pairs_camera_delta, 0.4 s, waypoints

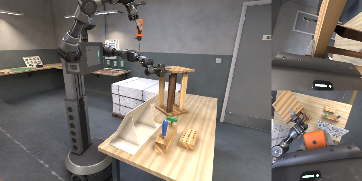R 34 -425 1032, 43 87 26, -3 30 -95, 42. L 309 -189 1353, 91 -11 40, -2 95 30, 17. Base. Camera 636, 1 -95 -30

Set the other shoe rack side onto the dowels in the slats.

R: position x=-2 y=-2 z=+0 rotation rx=+0.0 ry=+0.0 rz=-0.1 grip=-10 | L: position x=-2 y=+7 z=+4 rotation rx=+0.5 ry=+0.4 rz=-1.2 grip=-17 | base forward=+0 left=+0 turn_left=+0.0
